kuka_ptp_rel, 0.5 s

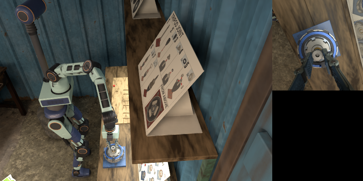R joints 30 64 -49 71 -132 -65 -161, 382 -508 929, 0 0 -100, 98 -18 0, 28. Torso joints 420. Base. Camera 434 -1378 2135, 9 75 -65, 99 -14 -2

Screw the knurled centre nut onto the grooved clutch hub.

PTP_REL {A1 0.24, A2 0.95, A3 0.56, A4 0.01, A5 0.48, A6 0.99, A7 -0.21}
GRIP(16.3)
